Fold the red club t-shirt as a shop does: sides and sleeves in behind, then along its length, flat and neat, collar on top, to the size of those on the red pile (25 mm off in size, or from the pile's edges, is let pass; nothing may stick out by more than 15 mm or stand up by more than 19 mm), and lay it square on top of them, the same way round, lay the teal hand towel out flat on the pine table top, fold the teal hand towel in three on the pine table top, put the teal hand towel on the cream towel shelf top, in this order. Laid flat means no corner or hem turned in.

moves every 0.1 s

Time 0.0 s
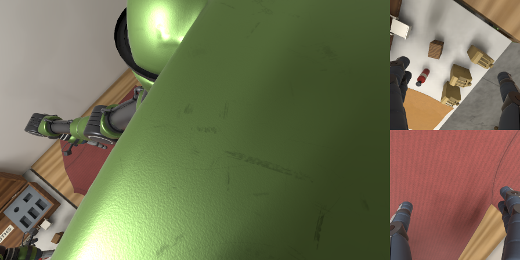C568 R369716315500600500401500516126t500425646i512574647m488574647e432629305 L352716205500600500599500485126t500575645i512426647m488426647e415629196 E419569

R502499500 L502499500
E508498
E528494
E558487
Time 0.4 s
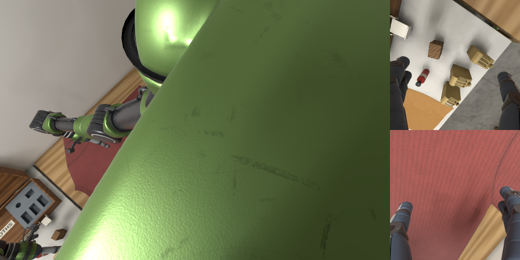C568 R374716322500600500402500521126t500425646i512574647m488574647e436629308 L351716214500600499598499479126t500575645i512426647m488426647e413629200 E423568

E590479
E620472
E642467
E656464
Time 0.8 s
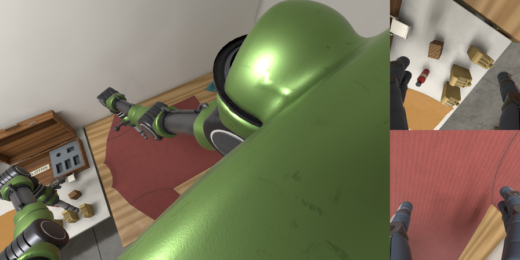C561 R429717370500600500424500565126t500425646i512574647m488574647e478631329 L357717287500600499576499435126t500575645i512426647m488426647e405631245 E451561

E660463
E654465
E638468
E612474
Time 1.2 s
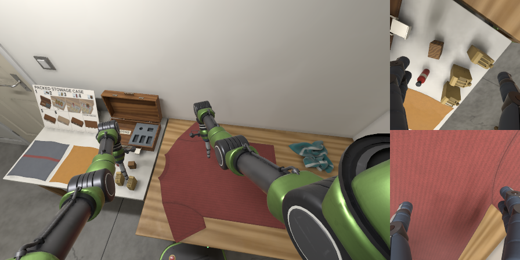C553 R523719384500600500478500598126t500425646i512574647m488574647e537633322 L416719360500600499522499402126t500575645i512426647m488426647e429633298 E488553

R500498498 E580481
L500498498
hold
hold
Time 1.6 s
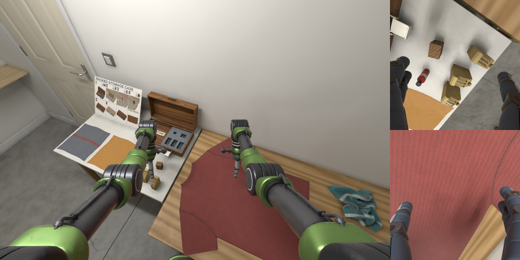C550 R554720375500600500499500600126t500425646i512574647m488574647e555634311 L444720374500600500501500400126t500575645i512426647m488426647e444634310 E500550

hold
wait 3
E497500
E478498
E447495
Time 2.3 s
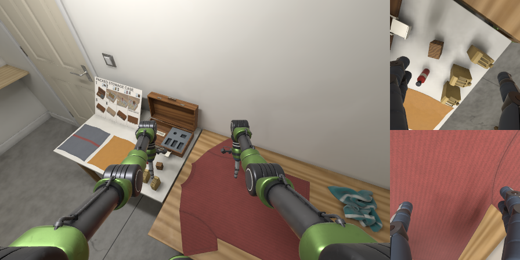C550 R552720376500600500498500600126t500425646i512574647m488574647e553634312 L442720373500600499503499400126t500575645i512426647m488426647e443634309 E499550

E412491
E384488
E368487
E369487
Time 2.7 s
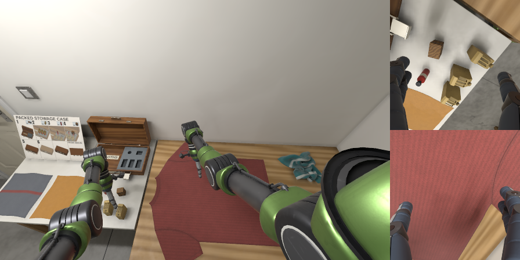C547 R489721384500600500457500590126t500425646i512574647m488574647e517634327 L390721337500600499543499410126t500575645i512426647m488426647e417634279 E475547

E386489
E418492
hold
hold
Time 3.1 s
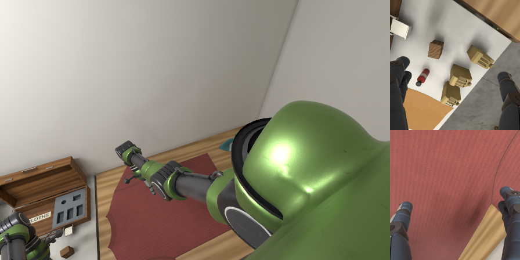C545 R431721367500600500425500566126t500425646i512574647m488574647e478635325 L358722284500600499575499434126t500575645i512426647m488426647e406635242 E451545

hold
hold
hold
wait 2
E504499
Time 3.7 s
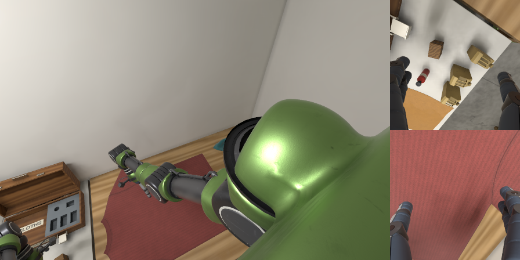C545 R427721366500600500423500564126t500425646i512574647m488574647e476635325 L357722281500600499577499436126t500575645i512426647m488426647e405635240 E450545

E520497
E545494
E575489
E604485
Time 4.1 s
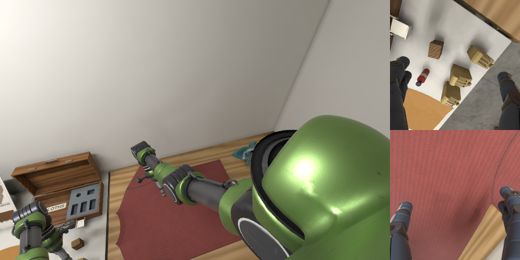C543 R455722377500600500438500578126t500425646i512574647m488574647e495635327 L369722308500600499563499422126t500575645i512426647m488426647e409636258 E461543

E630481
E651479
E665477
E672476
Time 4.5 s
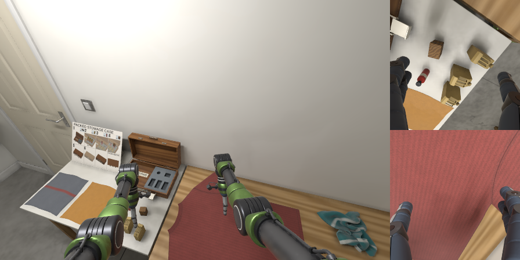C538 R549724375500600500496500600126t500425646i512574647m488574647e552637311 L439724370500600499505499400126t500575645i512426647m488426647e442637306 E498538

E671475
E664476
E649478
E629482
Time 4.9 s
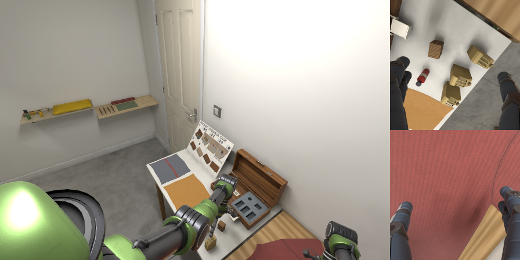C532 R629725311500600500560500580126t500425646i512574647m488574647e590639260 L540726377499600500440499420126t500575645i512426647m488426647e502639326 E537533

E602486
E572490
hold
hold
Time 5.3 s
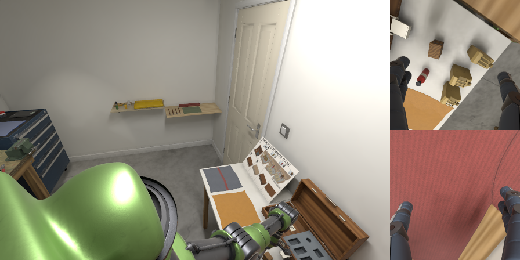C530 R647726268500600500581500558126t500425646i512574647m488574647e595640231 L582726358499600500419499441126t500575645i512426647m488426647e530640321 E554530

hold
hold
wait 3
E498500
E487498
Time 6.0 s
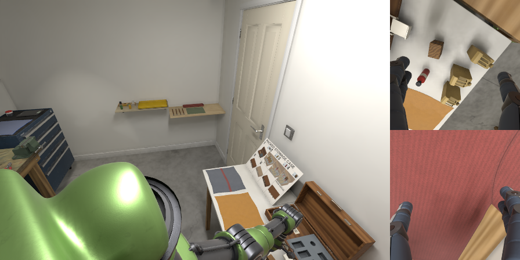C530 R647726266500600500582500557126t500425646i512574647m488574647e595640230 L584726357499600500418499442126t500575645i512426647m488426647e531640320 E555530

E468496
E442494
E416491
E391489
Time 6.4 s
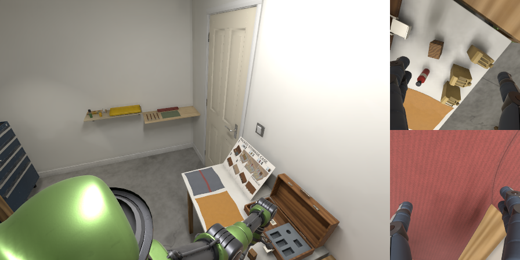C529 R637727294500600500569500572126t500425646i512574647m488574647e593640248 L558727370499600500431499428126t500575645i512426647m488426647e514640325 E544529

E369486
E350484
E334482
E324481
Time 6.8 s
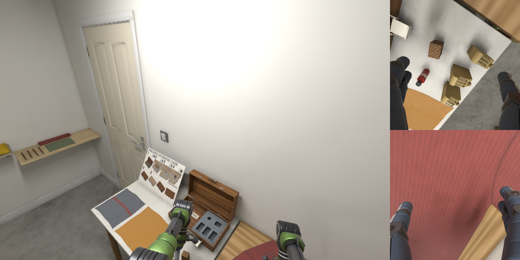C525 R578728360500600500517500599126t500425646i512574647m488574647e567641297 L470728379500600500483499401126t500575645i512426647m488426647e459641316 E510525

E318481
E317481
E320481
E328482
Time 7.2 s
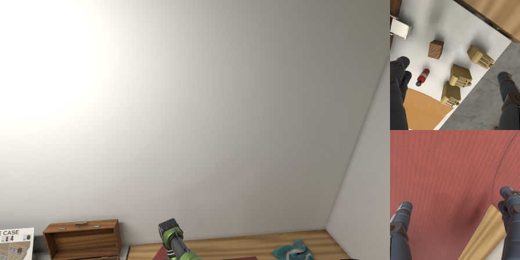C520 R466730378500600500444500583126t500425646i512574647m488574647e502643325 L375730315500600499557499418126t500575645i512426647m488426647e411643263 E465521

E340483
E357485
E378487
E402489
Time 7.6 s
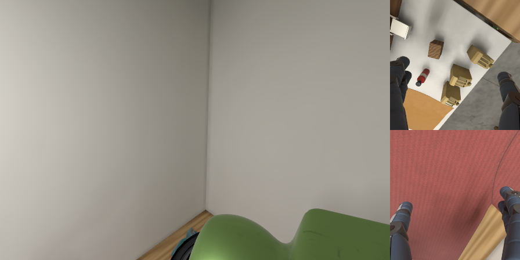C516 R385731328500600500406500533126t500425646i512574647m488574647e445644308 L349731224500600499595499468126t500575645i512426647m488426647e409644203 E429517

E429492
E456495
hold
hold
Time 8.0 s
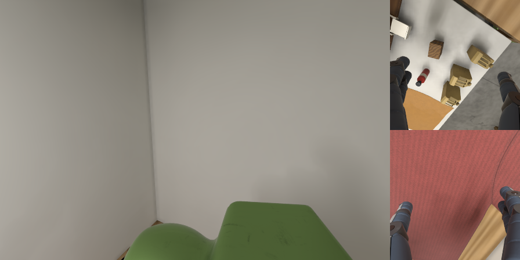C515 R364731297500600500400500509126t500425646i512574647m488574647e428645292 L355732187501600500600499492126t500575645i512426647m488426647e418645182 E415515

hold
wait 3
E501500
E512507
R502499500 E535520
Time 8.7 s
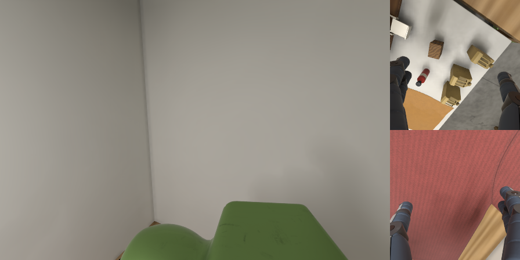C515 R364731297500600500400500509126t500425646i512574647m488574647e428645292 L355731187500600500600499492126t500575645i512426647m488426647e418645182 E415515

E567538
E600556
E627572
E646582
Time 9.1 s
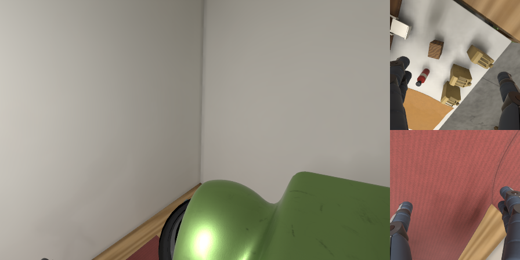C526 R395728340500600500409500542126t500425646i512574647m488574647e453641313 L349728240500600499591499458126t500575645i512426647m488426647e407641213 E435527

E653586
E648584
E632575
E606560
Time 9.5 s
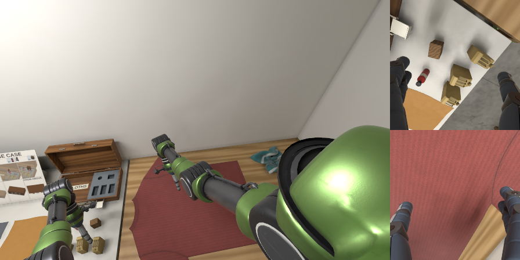C547 R479721383500600500451500587126t500425646i512574647m488574647e510634327 L382721328500600499550499413126t500575645i512426647m488426647e414634273 E471547

E572541
hold
hold
hold
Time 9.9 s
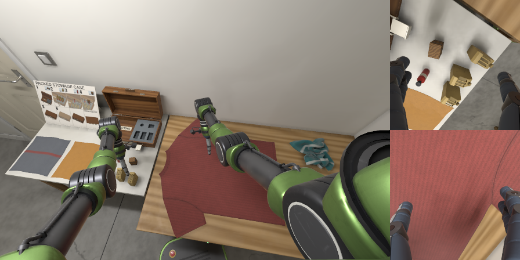C555 R515719385500600500473500596126t500425646i512574647m488574647e532632324 L409719356500600499527499404126t500575645i512426647m488426647e426632294 E485555

hold
hold
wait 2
B500500496
B500500485
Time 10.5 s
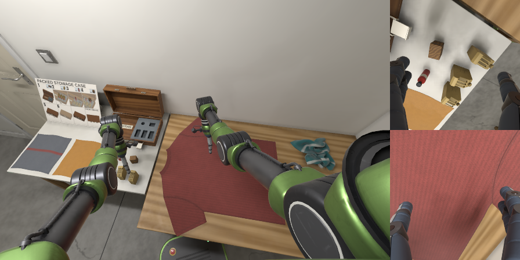C555 R516719385500600500474500596126t500425646i512574647m488574647e533632324 L410719356500600499527499404126t500575645i512426647m488426647e426632294 E485555

B500500469
B500500453
B500500440
B500500432
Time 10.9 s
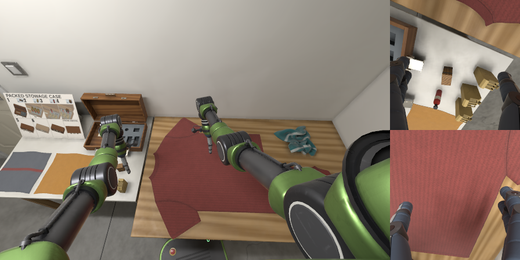C555 R516719385500600500474500596126t500425646i512574647m488574647e531632325 L410719356500600499527499404126t500575645i512426647m488426647e425632293 E485555

B500500428
B500500429
B500500434
B500500443
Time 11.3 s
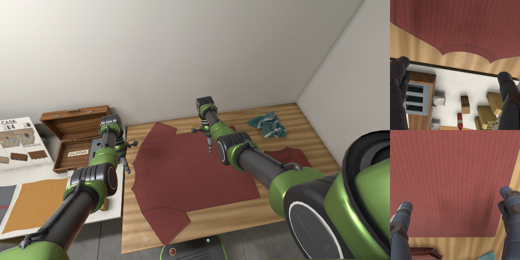C555 R516719385500600500474500596126t500425646i512574647m488574647e531632324 L410719356500600499527499404126t500575645i512426647m488426647e425632293 E485555

B500500455
B500500471
B500500487
hold
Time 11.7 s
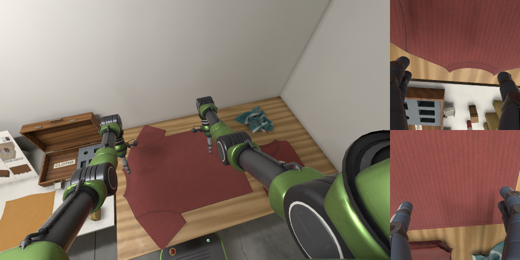C555 R516719385500600500474500596126t500425646i512574647m488574647e532632324 L409719356499600499527499404126t500575645i512426647m488426647e426632295 E485555

hold
hold
hold
hold
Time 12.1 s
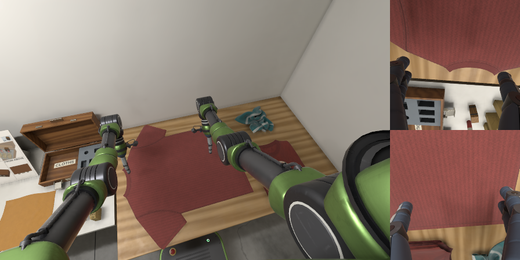C555 R516719385500600500474500596126t500425646i512574647m488574647e533632324 L410719356500600499527499404126t500575645i512426647m488426647e427632295 E485555

E502501
E518515
E541535
E560551
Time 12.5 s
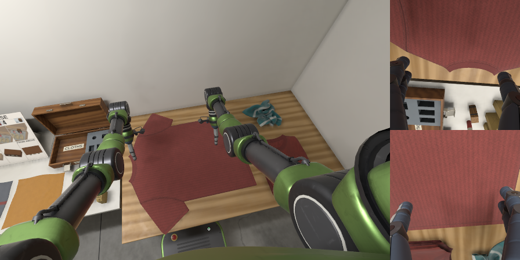C559 R530718384500600500483500598126t500425646i512574647m488574647e541631321 L421718365500600499518499402126t500575645i512426647m488426647e432631302 E490559

E558550
hold
hold
hold
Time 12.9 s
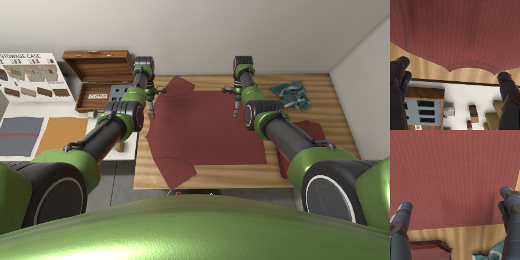C568 R554716380500600500499500600126t500425646i512574647m488574647e554629316 L443716378500600499501499400126t500575645i512426647m488426647e444629314 E500568

hold
hold
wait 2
R500500499507502500500t500506500i500494500m500494500 L500500500508503500500t500493500i500507500m500507500
R501501500514504500500t500512500i500488500m500488500 L501502500515505500500t500488500i500512500m500512500
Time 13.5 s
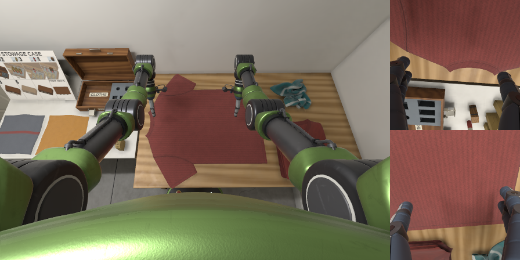C568 R554716380500600501500499600126t500427646i512572647m488572647e555630314 L444716379500600501500501400126t500573646i512428647m488428647e444630313 E500568

R502503498518507501500t500511500i500489500m500489500 L502503498520508501500t500488500i500511500m500511500
R503502497518508501500t500511499i500490499m500490499 L502502497519509501500t500489500i500511500m500511500
R503502497515509502500t500511499i500489499m500489499 L503502497516510502500t500489500i500511500m500511500
R504503498512509502500t500511500i500489500m500489500 L503503497512511503500t500489500i500511500m500511500
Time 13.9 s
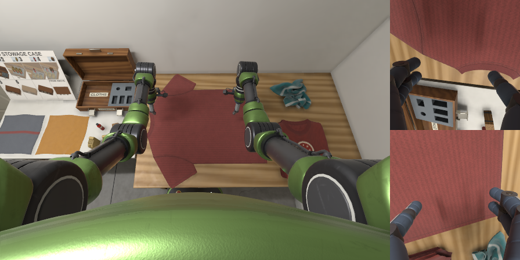C568 R555717380500598522509478597097t500442645i512557647m488557647e556642300 L444717380500597524490523403098t500558646i512443647m488443647e445643298 E500568

R505504498509510503500t500512500i500488500m500488500 L504505496509513504500t500489500i500511500m500511500
R506505495508512504500t500513500i500487500m500487500 L504505492507515505500t500489500i500511500m500511500
R508504491507514505500t500512500i500488500m500488500 L505505487506516506500t500489500i500511500m500511500
R510504487506515505500t500512500i500488500m500488500 L505504482506518506500t500489500i500511500m500511500
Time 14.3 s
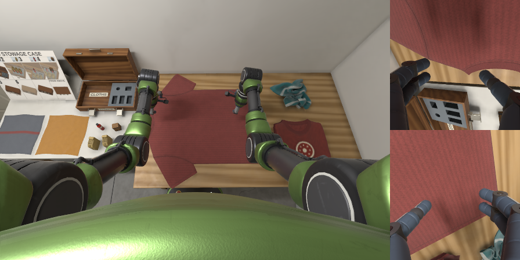C568 R557718379499595532523469592068t500457645i512542646m488542646e557646291 L446719377500594533472532409071t500544646i512456647m488456647e447647289 E500568

R512504484506516506500i500493500m500493500 L506504479506519507500t500489500i500512500m500512500
R513505482505517506500t500508499i500494499m500494499 L506505478505520508500t500497499i500502499m500502499
R514505481504518507500t500503500i500497500m500497500 L507505477504520509500t500487497i500510498m500510498
R513505481503518507500t500502500 L507506477503520509500t500498500i500501500m500501500
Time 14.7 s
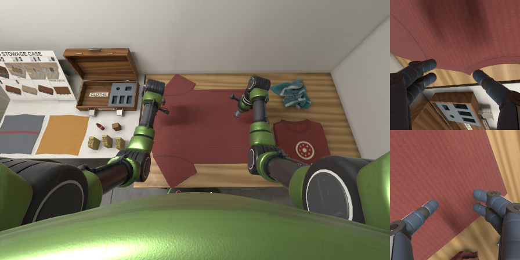C568 R561720374500593538544466583050t500467645i512534646m488534646e559650283 L448720371500592539449533421051t500534645i512466646m488466646e448652278 E500568

R513505482503518508500t500513498i500490499m500490499 L507505477502519508500t500488498i500510499m500510499
R513505481502517507500t500502500i500497500m500497500 L506505477501519508500t500501501i500501501m500501501
R512505482502517507500t500508498i500494499m500494499 L506504478500518508500t500492498i500507499m500507499
R511504482501516507500t500495501i500502501m500502501 L506504478500518508500t500504501i500498501m500498501
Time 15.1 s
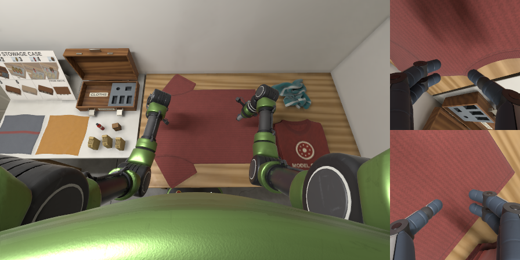C568 R566722368500592540564469571039t500473644i512529646m488529646e560653274 L450722363500592540428528436039t500527644i512472646m488472646e448655267 E500568

R510504483500516507500 L507504478499518508500t500504501
R509504483499515507500 L507504477498518508500
R509504483498516507500 L507504477497518508500
R509503483497516507500 L506504476497518507500
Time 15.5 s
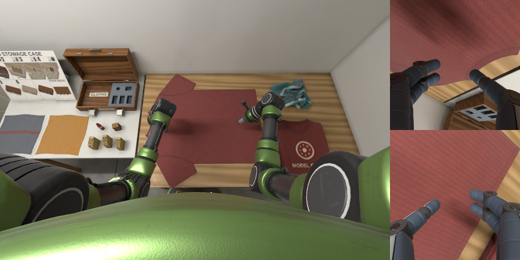C568 R570724362500592540579476557044t500469645i512530647m488530647e560654268 L453724356500592538414519453044t500531645i512470647m488470647e447656260 E500568

R510503482496516506500 L507504476496518507500
R510504481496516506500 L507504475495518507500
R509503481496516506500 L507503475495518507500
R509503482495516506500 L507503474495518506500
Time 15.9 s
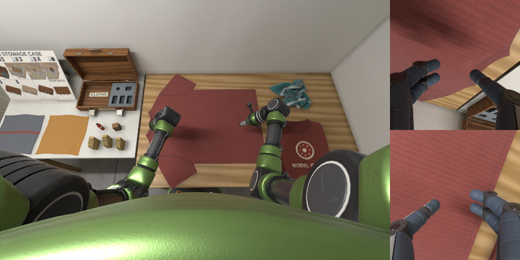C568 R573725356500594535590485541044t500469645i512530647m488530647e560655264 L456725347499594533404509473044t500531645i512470647m488470647e446656253 E500568

R509503482495516506500 L507503474495518505500
R509503482495516505500 L507503474494518505500
R508503481495516505500 L507504474494518505500
R508503481494516505500 L506504474494519505500
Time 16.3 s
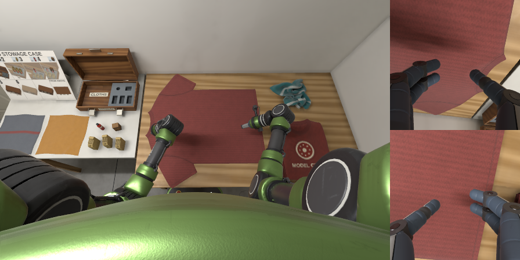C568 R576727350500596529597493523044t500469645i512530647m488530647e559656260 L458727338500596526400501494044t500531645i512470647m488470647e443656246 E500568

R508503481494517504500 L506504473494519505500
R508503481494517504500 L506503473495519504500
R508504481494517504500 L507503473495519504500
R508503482495517504500 L506504473495519503500
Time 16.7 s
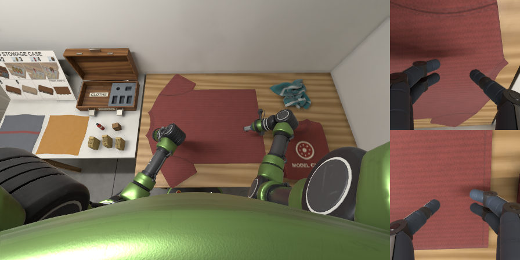C568 R579728343500598522600500503044t500469645i512530647m488530647e558656257 L461728329500598520402496518044t500531645i512470647m488470647e439656240 E500568

R508503482495517503500 L506504473495519503500
R507504481495517503500 L505504474496519503500
R507504482495517502500 L505504473496519503500
R507504482496517502500 L504504473496519503500
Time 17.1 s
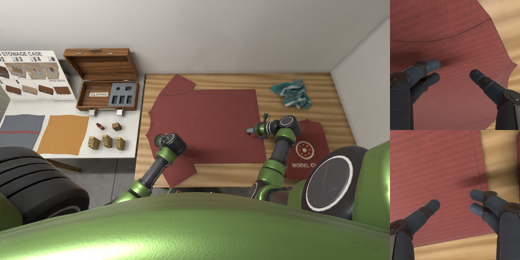C568 R582730337500599516598503482044t500469645i512530647m488530647e556656253 L463730320500599514409494540044t500531645i512470647m488470647e434654234 E500568

R506504483496517502500 L505503473497520502500
R507503483497517502500 L505504473497520502500
R506504483497517502500 L505504473497520502500
R506504482497517502500 L504504473497519502500
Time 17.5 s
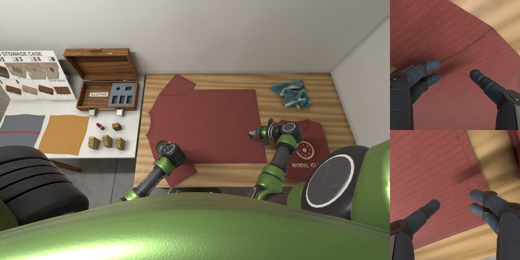C568 R585731331500599511592505461044t500469645i512530647m488530647e554656249 L465731310499599510422493562044t500531645i512470647m488470647e428652229 E500568

R506504483497517502500 L504504472497519501500
R506504483497517501500 L504504472497519501500
R506504483497517501500 L504504472497520501500
R506505483497518501500 L504504472497520501500
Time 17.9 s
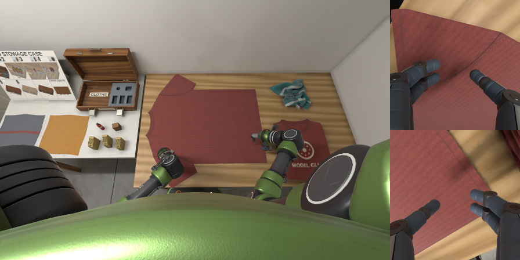C568 R587733325500600507582504443044t500469645i512530647m488530647e551656245 L467733301499600507438494579044t500531645i512470647m488470647e420650225 E500568

R506504483497518501500 L504504472497520501500
R505504483497518500500 L504504472497520500500
R505505483497517500500 L504505472497520500500
R505505484497517500500 L503505471497520500500
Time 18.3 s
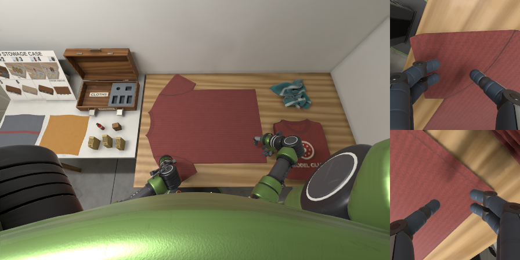C568 R589734320500600504567503426044t500469645i512530647m488530647e547656242 L468734291500600503460497591044t500531645i512470647m488470647e411647225 E500568

R505505484497518500500 L503504472497519500500
R505504485497517500500 L503504473497518500500
R503503489498512500500 L502503481498513500500
hold
